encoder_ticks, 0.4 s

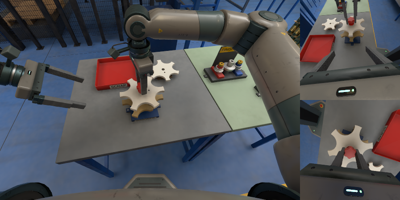R joints 92 13 -85 107 -86 94 -17, 506 37 1024, 0 0 -100, 93 36 0, 42. L joints 19 54 8 133 -80 91 -19, 452 268 1061, 25 -68 -69, -94 -34 0, 128. Torso joints 720. Base. Head 0 53. Camera 130 3 1437, 60 0 -80, 0 -100 0
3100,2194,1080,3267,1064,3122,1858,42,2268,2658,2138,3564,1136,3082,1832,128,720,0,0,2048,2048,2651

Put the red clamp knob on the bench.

3087,2194,1099,3268,1059,3140,1154,32,2267,2658,2138,3565,1136,3082,1832,128,721,0,0,2048,2048,2649
